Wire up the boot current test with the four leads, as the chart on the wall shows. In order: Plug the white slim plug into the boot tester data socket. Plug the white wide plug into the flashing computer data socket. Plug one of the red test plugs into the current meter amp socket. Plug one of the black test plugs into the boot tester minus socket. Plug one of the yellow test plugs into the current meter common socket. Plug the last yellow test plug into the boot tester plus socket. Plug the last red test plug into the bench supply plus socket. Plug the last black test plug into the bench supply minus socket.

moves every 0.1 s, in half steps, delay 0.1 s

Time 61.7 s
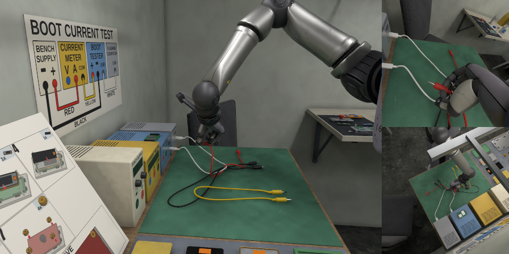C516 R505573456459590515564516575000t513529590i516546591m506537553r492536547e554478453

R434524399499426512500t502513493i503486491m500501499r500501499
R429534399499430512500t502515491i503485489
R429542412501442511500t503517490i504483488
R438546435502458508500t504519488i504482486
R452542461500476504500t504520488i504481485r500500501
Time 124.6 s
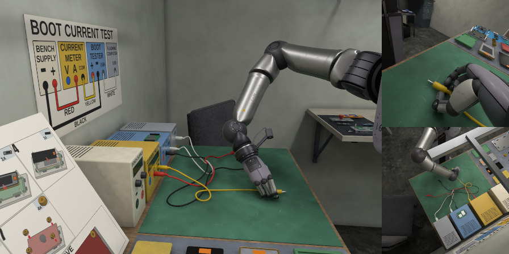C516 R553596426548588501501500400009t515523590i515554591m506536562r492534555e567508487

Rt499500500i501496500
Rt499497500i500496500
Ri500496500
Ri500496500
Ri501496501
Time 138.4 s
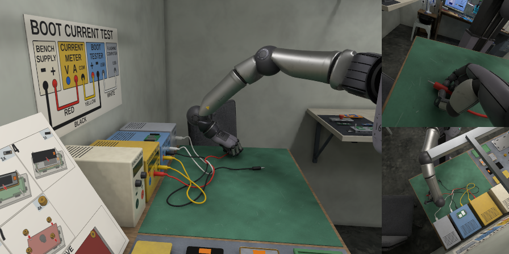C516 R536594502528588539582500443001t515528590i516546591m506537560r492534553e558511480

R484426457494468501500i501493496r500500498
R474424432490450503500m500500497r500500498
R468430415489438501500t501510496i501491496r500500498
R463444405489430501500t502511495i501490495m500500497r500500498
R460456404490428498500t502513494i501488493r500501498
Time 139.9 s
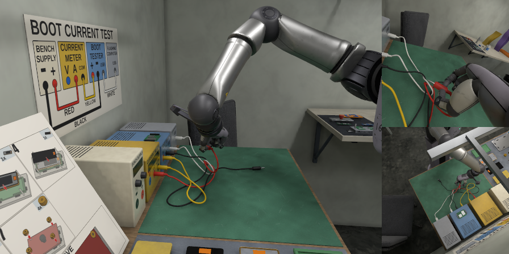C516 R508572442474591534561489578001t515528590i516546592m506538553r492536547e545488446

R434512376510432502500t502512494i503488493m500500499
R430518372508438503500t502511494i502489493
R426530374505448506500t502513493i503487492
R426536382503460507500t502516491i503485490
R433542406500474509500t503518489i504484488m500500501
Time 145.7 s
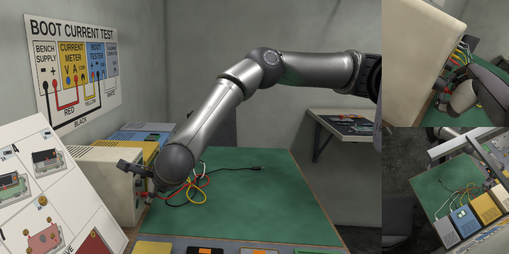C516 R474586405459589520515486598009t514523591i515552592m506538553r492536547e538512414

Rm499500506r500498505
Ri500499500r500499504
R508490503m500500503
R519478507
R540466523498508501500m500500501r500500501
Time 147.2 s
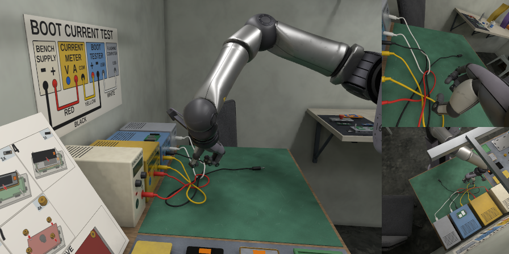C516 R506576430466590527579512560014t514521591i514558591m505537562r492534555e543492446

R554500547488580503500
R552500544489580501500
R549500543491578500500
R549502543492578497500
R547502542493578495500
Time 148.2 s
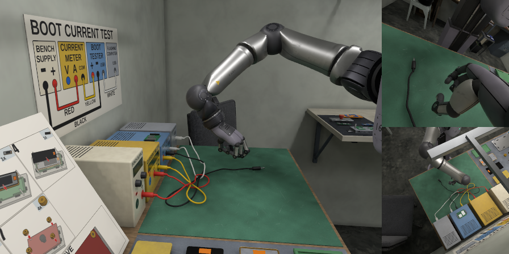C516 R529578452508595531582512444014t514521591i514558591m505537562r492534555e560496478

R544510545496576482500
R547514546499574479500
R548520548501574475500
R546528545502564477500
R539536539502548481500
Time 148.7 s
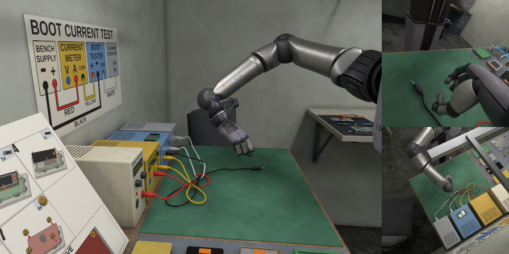C516 R541581463539591514532501405014t514521591i514558591m505537562r492534555e577505492

R528532526503530488500
R515520513
hold
hold
hold
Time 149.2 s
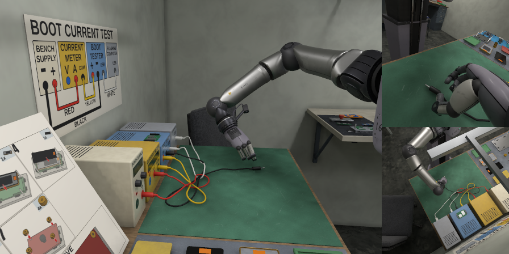C516 R546586467547588507514500401014t514521591i514558591m505537562r492534555e580509494

R507516492500502500500
R515534484500504500500
R516544483
R510540489500502500500
R505528496
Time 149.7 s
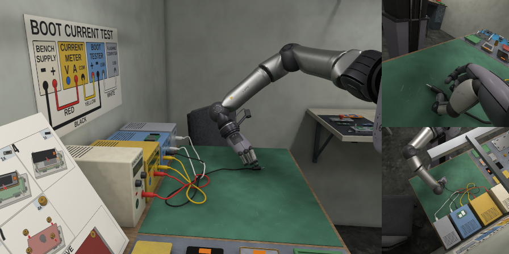C516 R548592465548588506513500401014t514521591i514558591m505537562r492534555e579510494

R501520497
hold
hold
hold
Rt501504500i501496500
Rt501505500i501495500
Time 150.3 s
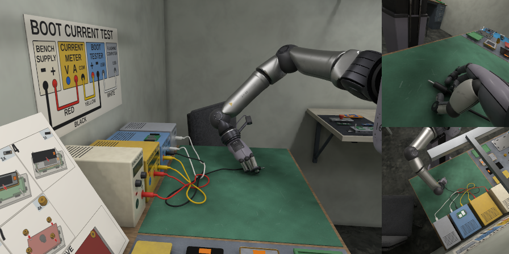C516 R548596465548588506512500401014t514521591i514558591m505537562r492534555e577511493

hold
Rt500503500i500495500
Ri500495500
Rt499502500i500495500
Rt500502500i501495500
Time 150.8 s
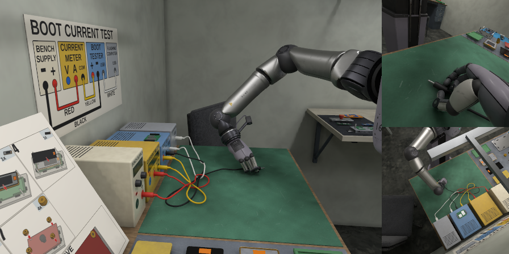C516 R548596465548588506512500401005t515526591i515550592m505537562r492534555e577511493

Rt500503500i501495500
Rt500499500i500499500
Rt500507496i501493495m500500499r500500499
R502500499t502515492i503486490m500500497r500500497
Rt502517490i504485489
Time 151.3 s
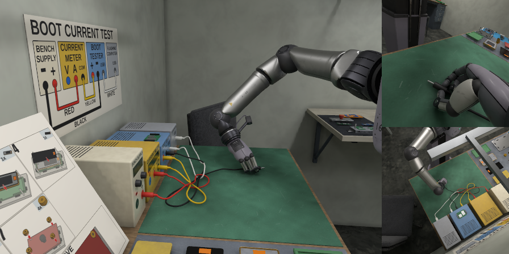C516 R548596465548588506512500401003t515526591i515547592m505537562r492534555e577511493

Rt501512494i502490494m500500497
Rt501507496i501493496m500500497r500500498
Rr500500498
Rm500500497r500500498
R502496499r500500498
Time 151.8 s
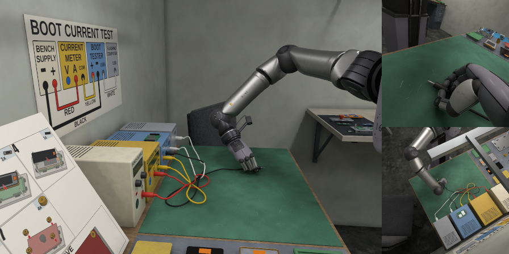C516 R549596465548588506512500401001t515527589i516546591m505537557r492534551e577511493

R508488512
R517478525502498499500t501508497m500500498r500501498
R527464538511482499500
R535450545519462498500t501509496m500501498r500501498
R531436543521448503500t501511495i502491494e535474508
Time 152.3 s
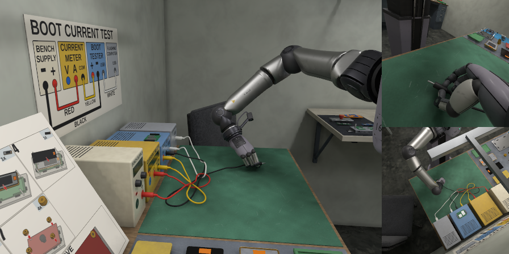C516 R552591470547587512518503402001t515527590i516546591m505537554r492535549e584511496

R524424535519442511500t502514493i503488492m500501499r500501499e528440498
R503422507510440520500t502516491i503486490e507412483
R483426479500438524500t503518490i504485489r500501499e496418478
R469442453492434524500t503517490e483448479
R459460442489432523500t502513493i503488492m500500499
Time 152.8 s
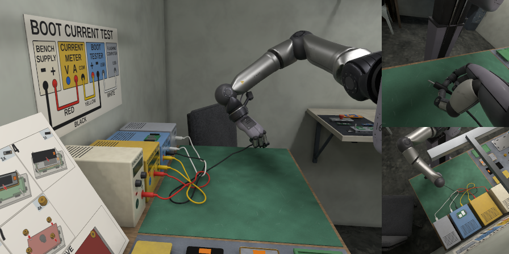C516 R553577475528589535554516417001t515528590i516546591m505538553r492536547e587499494

R455474439489430519500t502515491i503486490
R455482438490430516500t502517490i504484489
R455488435491428513500t502518489i504484488
R455490435494428512500t502520488i504481487
R455492435497428508500
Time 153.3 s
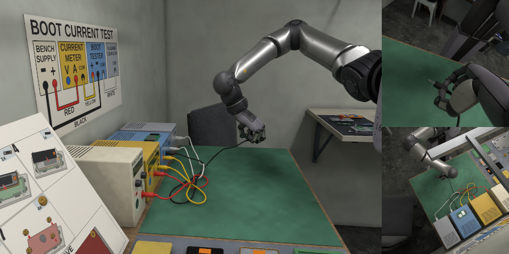C516 R541571460492594533589521460001t515528590i516546591m505538552r492536547e575490486

R455494438501428506500
R455498438504428505500
R455498438508428503500
R455500438512430501500
R452500437513430500500
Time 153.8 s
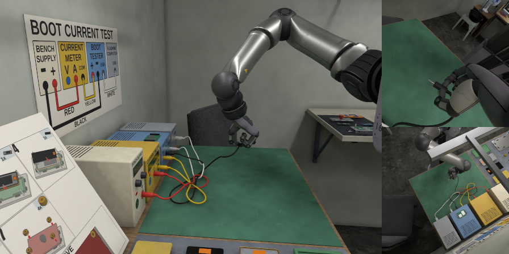C516 R531570448474593526596525509001t515528590i516546592m505538552r492536547e564485475

R451502435513430498500
R447504432514428498500t503519489i504482487
R444506429517428498500t502515492i503486491
R440506425517430498500t502510495i502490494r500501499
R433510417519430498500t502512494i502489493
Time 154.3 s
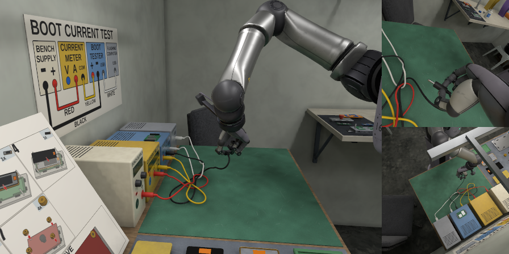C516 R518571431462591518573518566001t515528590i516546592m505538552r492536547e550483452

R428512410519430498500t502514492i503487491r499500500
R417518400520432499500t502516491i503486490r500499501
R410522395518438500500t503518489i503484488
R402530394516448501500t503520488i504483487
R402536398512460503500t503521487i504482486
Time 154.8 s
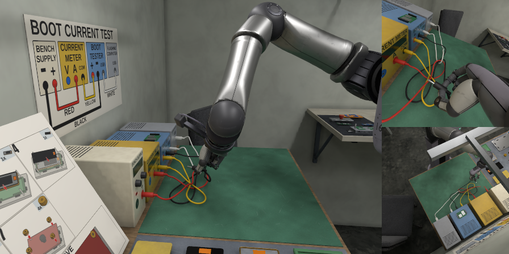C516 R502575412457590510535506594001t515528590i516546592m505538552r491536547e543488433

R413538415509474505500
R428538437505486506500
R446534462
R462528481
R478516491
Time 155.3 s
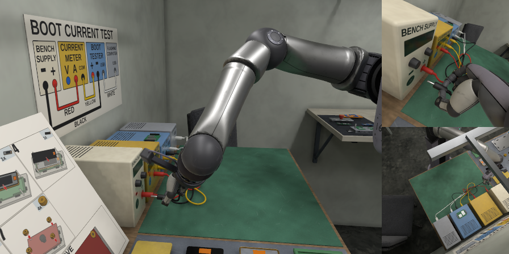C516 R482584395454588508516499599001t513528590i516546592m505538552r492536547e539506414

R489508496
Rt505517490i504484489
Rt504513493i502488492r500501499
Rt504511495i502490494
hold
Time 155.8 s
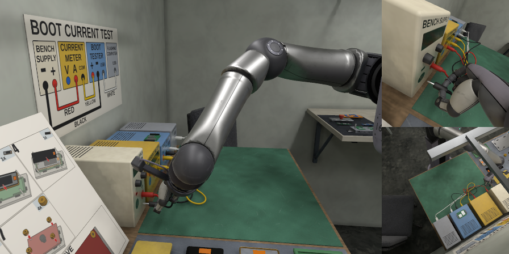C516 R480586394453588508515500599001t514528590i516546592m505538552r492536547e539508413

Rt503510495i501491495
Rr500500501
Ri501491494
hold
hold
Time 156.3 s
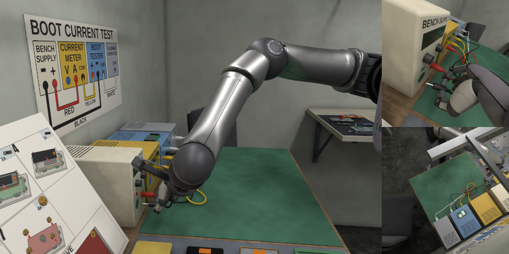C516 R480586394453588508516500599001t514528591i517546592m505538552r492537547e539508413

hold
hold
R496498500497508490500t504511495i502491495
R489496501496516482500
R487498500497514484500
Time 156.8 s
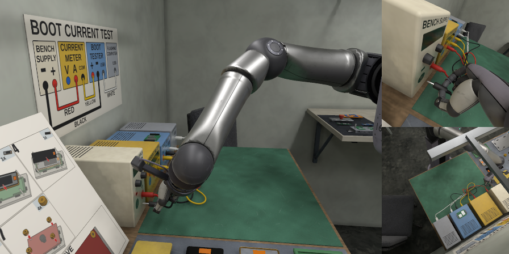C516 R480586394454589508517500599001t514528591i516546592m505538552r492537547e539508413

R487498500
R487498502
R487496502500500500500
R491498500
Rt504512494i502490494m500500501
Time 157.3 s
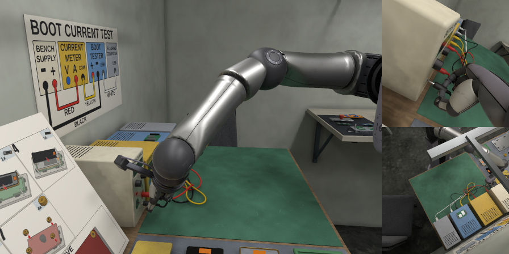C516 R477586395462592509523500597001t515528591i516546592m505538552r492537547e539513411

Rt504513493i503488493
Rt504515491i503486491
Rt505517490i504485489
Rt505520488i504482487
R504498500t505521487i505482486
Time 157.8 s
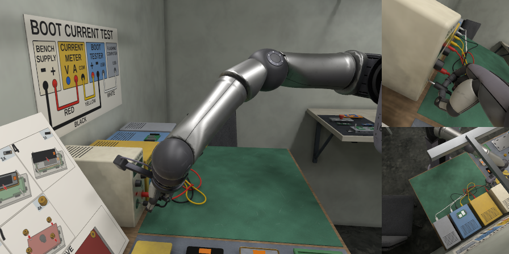C516 R477586394462592509523500597001t514528590i516546592m505538553r492537547e539513411

R513498500
R520500499
R521500497
R516498497
hold
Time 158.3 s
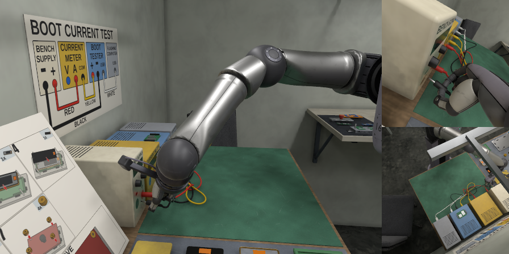C516 R479586394461592509523500597000t516529590i516546591m505538553r492537547e538511412

Rt502516491i503485490m500500499
Rt502512494i503488493r500500499
Rt501509496i502491495
Rt501509495
hold
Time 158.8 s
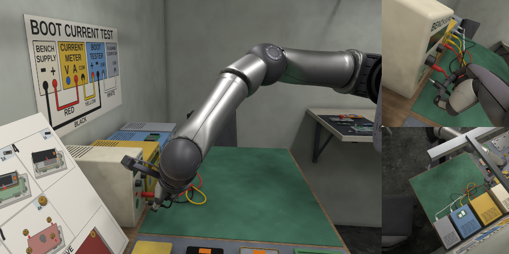C516 R480586394461592509523500597001t516528591i516546592m505538552r492537546e538510412

hold
R497498499499488494500
R493498499497478490500
R493496499498478492500
hold
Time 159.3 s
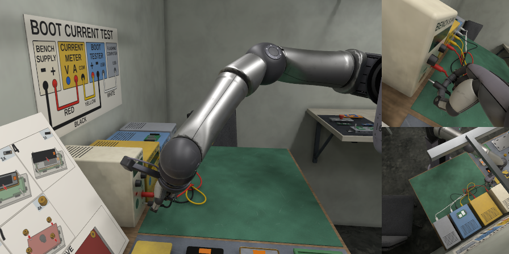C516 R479586394464593506517500599001t516528590i516546592m505538552r492537546e538510413

hold
hold
R498500501
R496500500
R494500501
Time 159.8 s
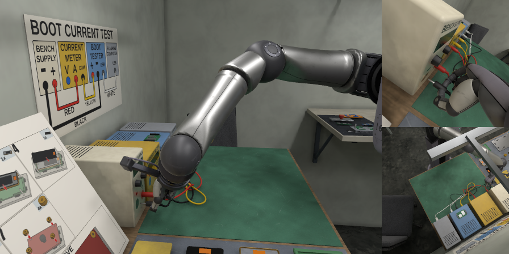C516 R479586394465594504511500599001t516528590i516546592m505538552r492537546e538509414

R493500499501500502500
R491498500
R489498501
R492498502
hold
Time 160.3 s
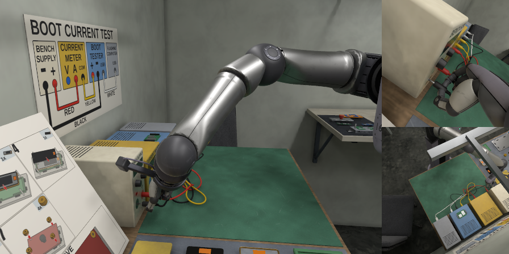C516 R476586395464593504511500599001t516528590i516546592m505538552r492537546e538511414

Rt501511495i502490494m500500501r500499501
Rt502513493i503488492
Rt502515492i503486490
R497498499t503518489i504483487
R493498499t503521487i505481485
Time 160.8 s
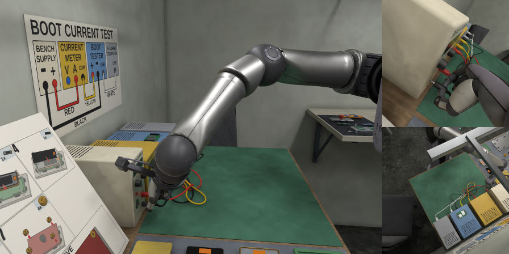C516 R476586395464593504511500599001t515528590i516546592m505538553r492536547e538511413

R488498497t503522486i505480484
R481498498
R479498497
R479498499
R478498500
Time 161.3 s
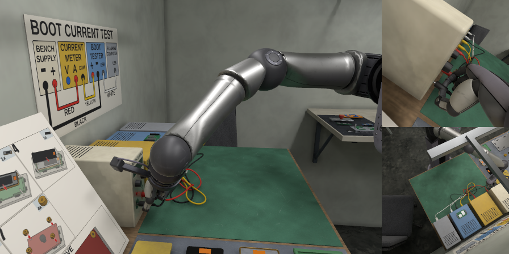C516 R474586395465593504512500599000t514529590i515547592m505538553r492536547e538513412

R479500499
R484498499
R491498500
R497498499
R500500500
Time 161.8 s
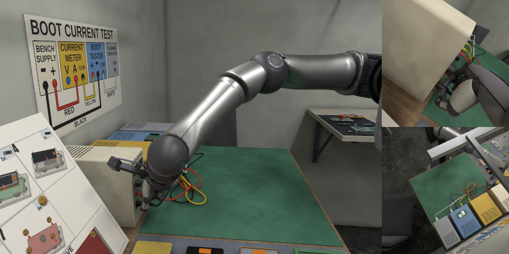C516 R473586395464593504512500599000t514530590i515547592m505538553r492536547e538514411

hold
hold
hold
R499500498
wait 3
Rt502518489i504482487
Rt501508496i502491495
Rt500499500i500500501
Rt500498500i499502500
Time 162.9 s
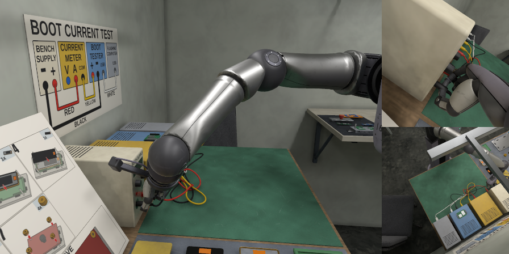C516 R473586395464593504512500599001t515529590i517547592m505538553r492536547e538514412

Rt500497500i499502500
Rt500496500i499503499
Rt500491500i499510499m500499503r500499503
Rt499494501i498511499m500500505r500498505
Rt499497500i499507499m500500505r500498506
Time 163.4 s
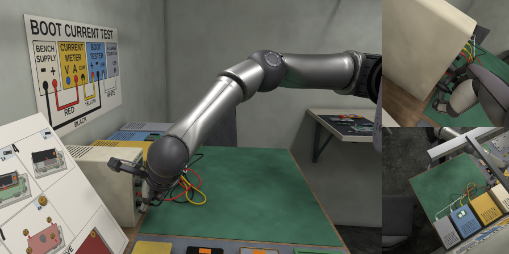C516 R473586394464593504511500599014t515520590i514556591m505537555r492535549e538514412

R503498501i500502500m500500505r500499505
R504498503m500499504r500500504
R508486503m500499504
R514470502
R531448505498494505500
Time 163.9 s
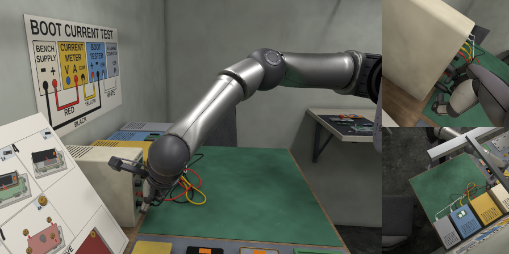C516 R474584395464593504511500599014t514521590i514558591m505536562r492534555e538511413

R552428511498488510500
R573412523499478516500
R588406531500470522500
R597410540499466525500
R601420545499468525500
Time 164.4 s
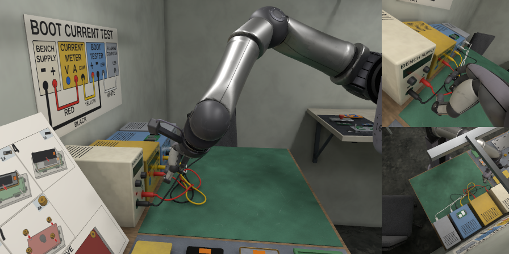C516 R486568399453588498497501600014t514521590i514558591m505536562r492534555e542491424

R589448542500476518500
R569478533501484511500
R541498520500492504500
R520504508
hold
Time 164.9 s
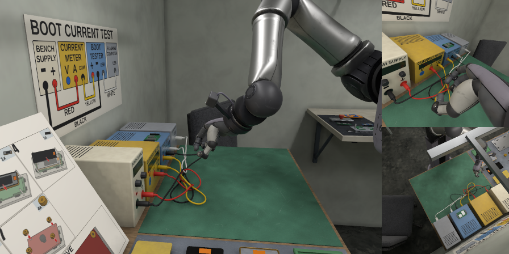C516 R502560406445583489481501598014t514521590i514558591m505536562r492534555e552475438

hold
hold
R508514530502504499500t501506500i501494500
R514530562502508495500i500495500
R520546597503514492500t501506498i501494498m500500499r500500499
R523556613501516488500t500499500i500497500m500501500r500500501
